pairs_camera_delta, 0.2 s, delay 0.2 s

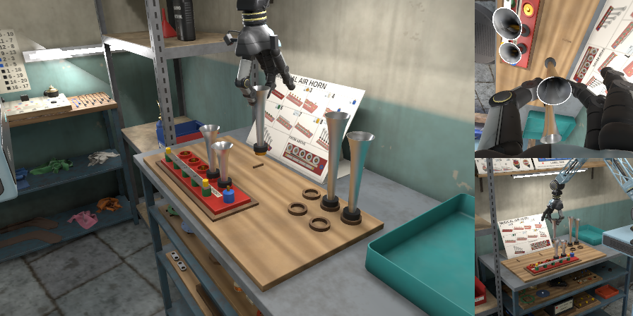R 60 -172 923, 10 88 47, 67 -41 62, 33, tips 0 -30 175, 30 95 176, 0 26 177, -30 103 174. Base. Camera 523, -4 -91 -42

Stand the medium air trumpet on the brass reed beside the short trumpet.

position x=-92 y=-23 z=+43 rotation rx=-0.7 ry=-15.7 rz=-6.9 grip=-15 thumb thumb_x=+0 thumb_y=+23 thumb_z=-8 index index_x=+0 index_y=-1 index_z=+0 middle middle_x=+0 middle_y=-35 middle_z=-15 ring ring_x=+0 ring_y=+5 ring_z=-4
